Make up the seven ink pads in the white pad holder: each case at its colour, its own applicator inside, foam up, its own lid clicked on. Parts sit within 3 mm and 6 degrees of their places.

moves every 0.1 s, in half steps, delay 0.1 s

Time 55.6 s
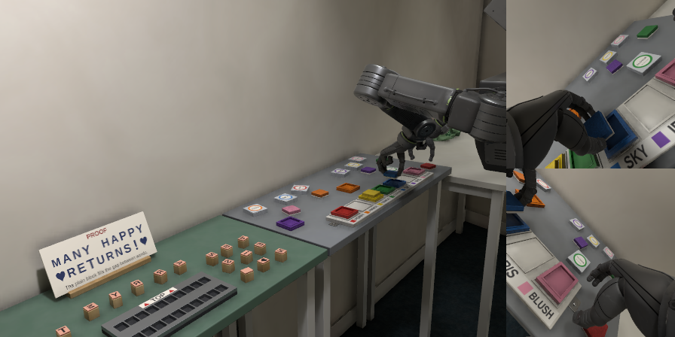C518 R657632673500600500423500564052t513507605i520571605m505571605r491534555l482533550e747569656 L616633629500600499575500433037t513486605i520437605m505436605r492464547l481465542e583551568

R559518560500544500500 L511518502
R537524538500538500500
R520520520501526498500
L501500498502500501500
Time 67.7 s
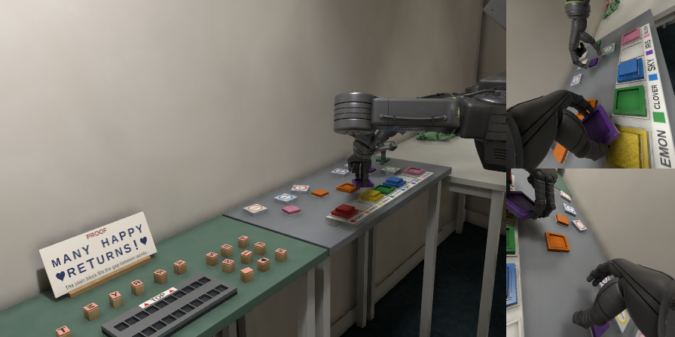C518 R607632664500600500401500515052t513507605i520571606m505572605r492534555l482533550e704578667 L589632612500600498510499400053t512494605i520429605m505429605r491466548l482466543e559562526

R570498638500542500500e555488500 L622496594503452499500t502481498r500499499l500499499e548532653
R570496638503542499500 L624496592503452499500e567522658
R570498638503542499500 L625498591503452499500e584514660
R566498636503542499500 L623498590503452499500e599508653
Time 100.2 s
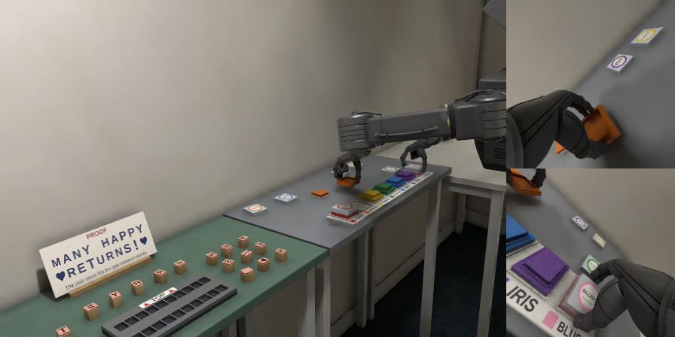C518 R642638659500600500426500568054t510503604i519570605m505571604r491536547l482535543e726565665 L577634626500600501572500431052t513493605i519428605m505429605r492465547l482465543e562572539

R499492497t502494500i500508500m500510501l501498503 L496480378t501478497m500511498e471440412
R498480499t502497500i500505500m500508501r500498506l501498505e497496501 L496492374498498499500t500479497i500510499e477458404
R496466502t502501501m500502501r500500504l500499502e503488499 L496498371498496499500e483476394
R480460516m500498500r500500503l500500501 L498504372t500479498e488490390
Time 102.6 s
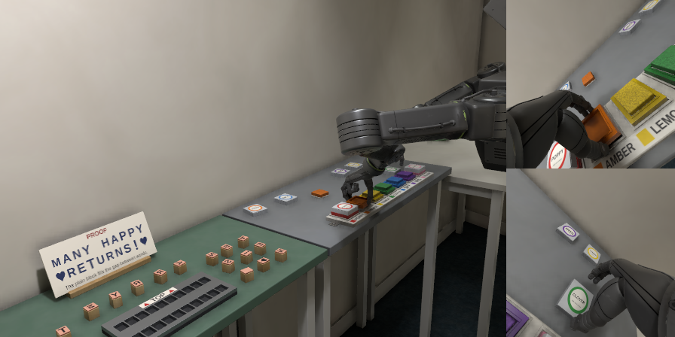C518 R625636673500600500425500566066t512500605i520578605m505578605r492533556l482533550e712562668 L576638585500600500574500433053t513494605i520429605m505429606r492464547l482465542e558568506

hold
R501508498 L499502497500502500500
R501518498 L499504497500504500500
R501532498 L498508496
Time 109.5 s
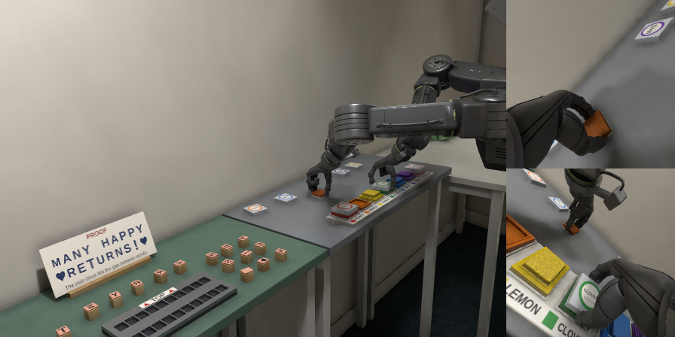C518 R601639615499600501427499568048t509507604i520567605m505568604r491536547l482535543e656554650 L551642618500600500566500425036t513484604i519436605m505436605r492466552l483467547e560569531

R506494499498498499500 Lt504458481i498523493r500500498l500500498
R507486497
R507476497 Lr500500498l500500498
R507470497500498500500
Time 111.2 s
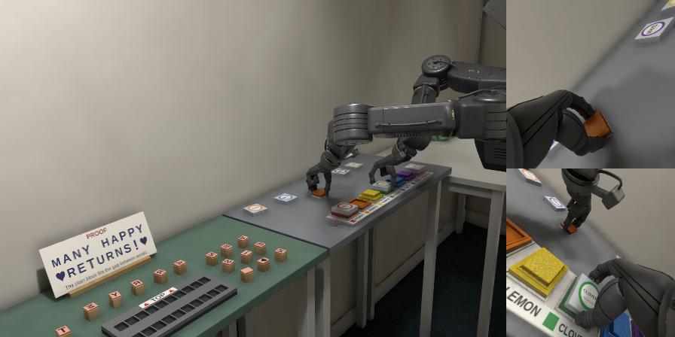C518 R602639615498600502429497570048t509507604i520567605m506568604r491536547l482535543e655554650 L551642618500600500566500425035t512484604i519436605m505436605r491465547l482465543e560569531

hold
hold
R503528499
hold
hold
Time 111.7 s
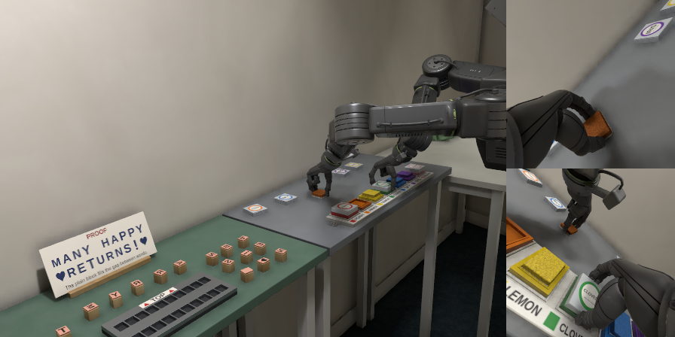C518 R602639614497600502429497570048t509507604i520567605m505568604r491536547l482535543e654554649 L552642618500600500566500425035t512484604i519436605m505436605r491465547l482465543e560569531

R504512501t506536492i498483497m500484497 Lt504461483i499521494m499520493r500499500
R504498501t502513500i500494500m500494500 Lt503466488i499517496m499517495
R504494501t500499500i500501500m500500501 Lt503470491i499515497m500515496
Ri500501500m500501500 Lt502473492i499513497m500513496
R504496498t499499500i500502500m500502500 Lt502475493i499512498
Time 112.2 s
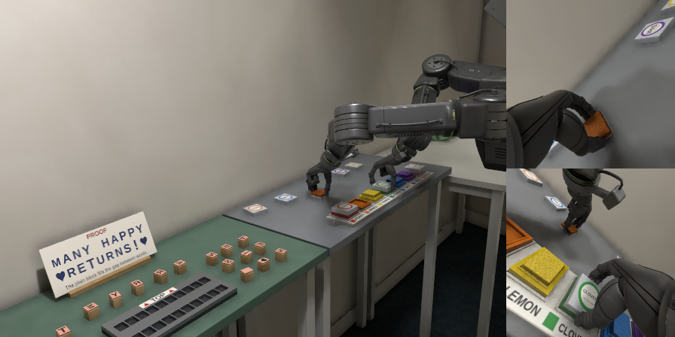C518 R602639615498600501428498570052t509504604i520568605m505569605r491536547l482535543e655553650 L551642618500600500566500425036t512485605i520436605m505436605r491464547l482465543e560569531

Rt500499499i500502500m500502499 Lt502477494i499511498m499512497
Rt500495499i500506500m500506500r500499501l500500501 Lt502478494m500511497
R503492499t502492499i500510500m500511500 L504498498t502479495i499511498
R502480501t503495500i500508500m500509501r500500504l500498504 L504486498i499510498
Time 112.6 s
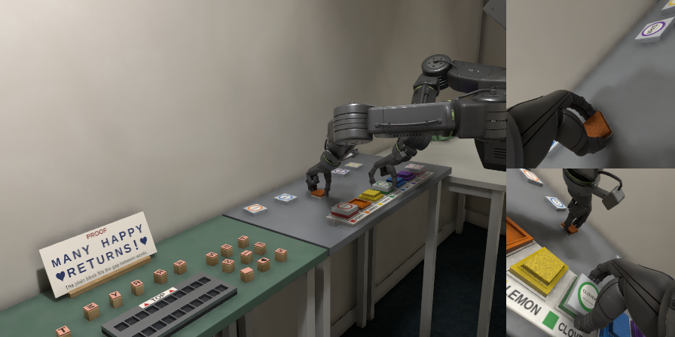C518 R602638614498600501428498570062t509500603i520575605m505576604r491535547l481535543e655553650 L551642618500600500566500425036t512485604i520436605m506436605r491464547l482465543e560569531

R500466507t503499501i500503500m500504501r500499504l501497504 L505472496t502480495m499510497
R498460532498498499500t502502501m500499500r500499506l501498505 L513452484
R496462564m500498500l500500503e549464527 L524440468500496500500t502480496
R493474603499496497500t501502500r500500504l500501502e566470538 L543438442500494500500e491462449
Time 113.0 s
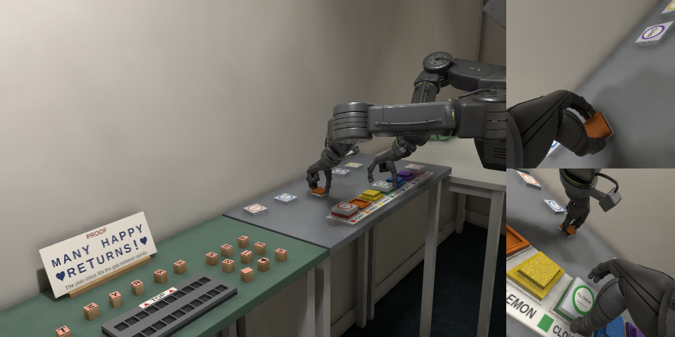C518 R601634617499600501428498569067t512499604i520578605m505579605r491534552l482532548e659549652 L552638617500600500566500425037t513485604i520436605m505436605r491464547l482465543e559566528

R493484629499496497500r500500502l500500501 L561446418
R489492645498496499500t500501500l501500501e586508551 L574464398499492502500
R489496653500496500500e583526549 L584480385498492499500
R489498655500496500500e582540546 L585492384498492499500
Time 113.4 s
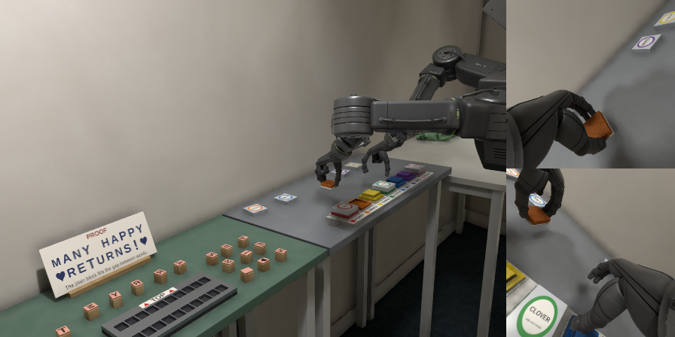C518 R600631636500600500427500568065t513500604i520578605m505579605r491534555l482533550e671548659 L561630605500600501569501427037t513486605i520436605m505436605r491464547l482465543e558562516

R491498657502496501500e568534535 L581498390498492499500
R491500657502496501500 L568510406498492499500
R489498655502494501500e540532519 L554522425498492499500
R489500655e529534514 L534528451498492499500
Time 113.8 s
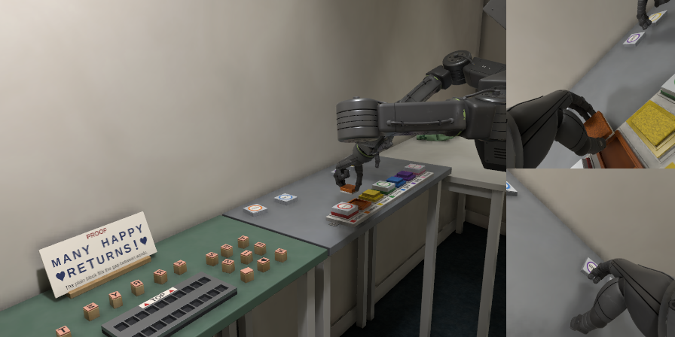C518 R597631663501600500425501566065t512500604i520578605m505579605r491534555l482533550e681553664 L573631588500600501572501431037t513486605i520436605m505436605r491464547l482465543e558563506

R489500653502496501500 L519530474
R490508639502496501500 L509522489
R490512618501496503500 L505512496500498500500
R494522582502496501500
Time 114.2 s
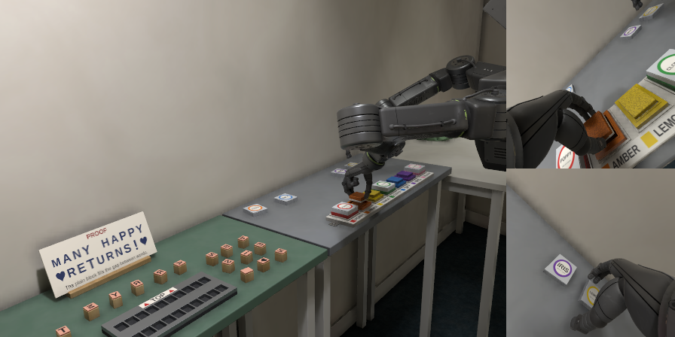C518 R595632683501600500423501564065t512500604i520578605m505579605r491534555l482533550e683557665 L576635585500600500574500433037t513486605i520436605m505436605r491464547l482465543e558566506

R498526551502496501500
R498522525
R499514509 Lt501480496i499509499m500509498
hold
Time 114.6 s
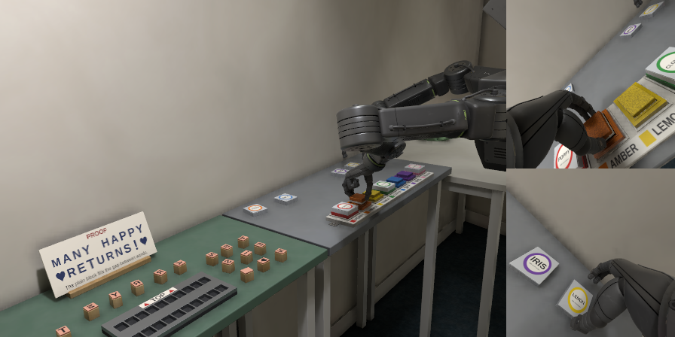C518 R595635692500600500422500562065t512500604i520578605m505579605r491534555l482533550e681561665 L576635584500600500574500433037t513486605i520436605m505436605r491464547l482465543e558566506

hold
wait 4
R502498497
hold
hold
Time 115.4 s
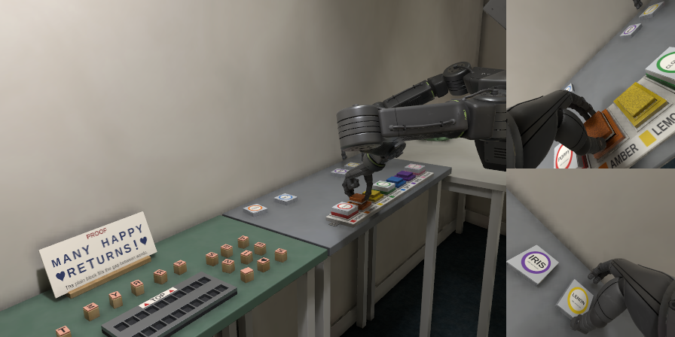C518 R594636692500600500422500562065t512500604i520578605m505579605r491534555l482533550e681561665 L576635585500600500574500433037t513486605i520436606m505436605r491464547l482465543e558566506

hold
R501508498 L501502498
R501518498 L498504499500502500500
R503532499 L498510499
R503538499t500505500i500496500m500497500 L498512499
R503536499t500507500i500494500m500495500 L501514498
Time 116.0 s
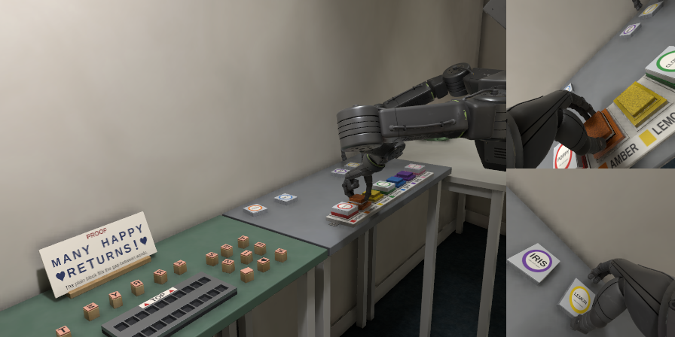C518 R594639692500600500422500562065t512500604i520578605m505579605r491534555l482533550e680563665 L575636584500600500574500432037t513486605i520436606m505436605r491464547l482465543e558567505

R502528497i500494500m500495500 L503512499
Rt500506500i500494500m500495500 L503508499
Rt500506500i500494500m500495500
Rt500501500i500499500m500495500 L501502498
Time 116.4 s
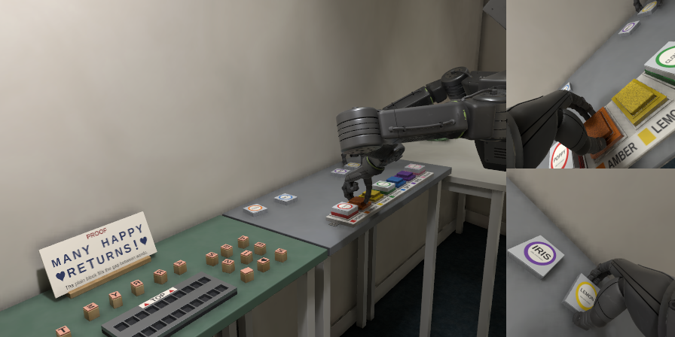C518 R595643692500600500422500562053t512507604i520572605m505573605r491534555l482533550e679565664 L575638585500600500574500432037t513486605i520436606m505436605r491464547l482465543e558567506

Rt500502500i500499500m500500501
Rt501509500i499496500m500498500
Rt501517499i499492500m500495499r500500497l500500498
R501498498t502525497i499488499m500489498 Lt500485497i500507499m500507498
R501488498t503537491i499481498m499482496 Lt500495500i500502500m500502500
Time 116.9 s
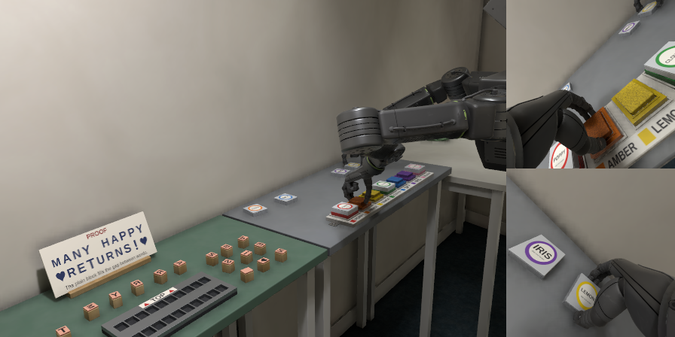C518 R595643692500600500422500562050t512509604i520571605m506571605r491534553l482533548e679566664 L575638585500600500574500432037t513486605i520436606m505436605r491464547l482465543e558567506

R501472496t504544485i498477496m499479494r500500498l501500498e500480500 L501500498t500501500i500499500m500499500e500502500
R500452481t504544484i498475495m499477493r500500498 Lt500501500i500498500e499494504
R499438461t505545484i498475495r500500498l501501498 L501498498t500501500i500498500m500498500
R498438430500502500500r500500498l500500498 Lt500502500i500497500m500497500
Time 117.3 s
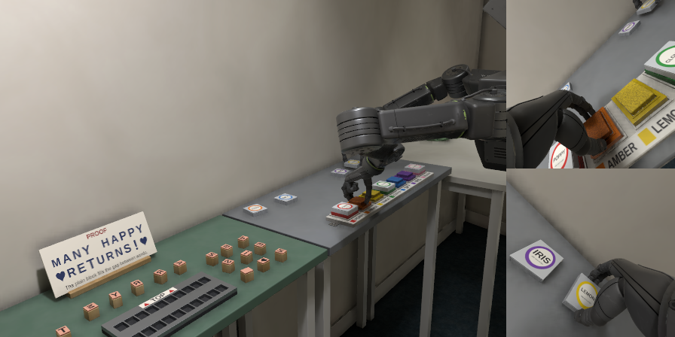C518 R594638690500600500422500562048t512510605i520570605m505571605r492534551l483533546e681562665 L575638585500600500574500432041t513488605i520434606m505434605r491464547l482465543e558567506

R497446402r500500498 L501492498t500506500i500495500m500494500r500501501l500500501
R494464381r500500498l500500498e492468495 L501480498t500510500i500490500m500490500r500501504l501502502
R491478370500502500500 L494468498t500511500i500490500m500490500r500501503l500502504
R493490364 L466464501500502500500t500507500r500502503l500501503
